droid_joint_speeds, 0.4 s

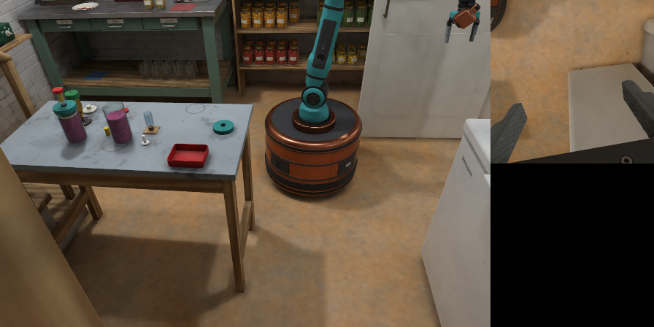R joints -76 4 91 -8 82 74, 245 620 1003, 15 1 -99, -5 100 0, 100. Base. Camera 2006 -178 1674, -78 -10 -62, -8 99 -6

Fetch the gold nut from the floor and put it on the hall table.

[0.07, 0.07, 0.31, -0.07, -0.39, 0.03, 0.60, 0.000, 0.000, 0.000]
